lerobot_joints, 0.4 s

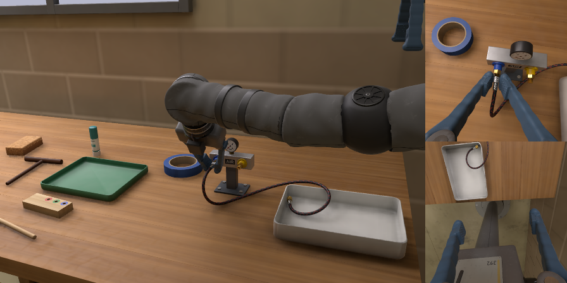R joints 118 33 -74 118 -101 131 -137, 327 -94 375, 0 0 -100, 5 -100 0, 124. L joints 78 3 -64 28 -113 91 -103, 727 -13 89, 3 -57 -82, -100 6 -8, 12. Camera 446 814 485, 30 -88 -36, -95 -31 -3
{"right_j1.pos": 117.8, "right_j2.pos": 32.7, "right_j3.pos": -73.8, "right_j4.pos": 118.3, "right_j5.pos": -101.1, "right_j6.pos": 131.0, "right_j7.pos": -136.8, "right_grip.pos": 100, "left_j1.pos": 78.0, "left_j2.pos": 2.9, "left_j3.pos": -64.0, "left_j4.pos": 28.3, "left_j5.pos": -112.7, "left_j6.pos": 91.4, "left_j7.pos": -103.1, "left_grip.pos": 9}

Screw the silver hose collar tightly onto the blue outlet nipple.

{"right_j1.pos": 117.8, "right_j2.pos": 32.7, "right_j3.pos": -73.9, "right_j4.pos": 118.2, "right_j5.pos": -101.1, "right_j6.pos": 131.0, "right_j7.pos": -137.0, "right_grip.pos": 100, "left_j1.pos": 72.8, "left_j2.pos": 10.6, "left_j3.pos": -62.5, "left_j4.pos": 47.3, "left_j5.pos": -115.8, "left_j6.pos": 82.4, "left_j7.pos": -93.5, "left_grip.pos": 0}
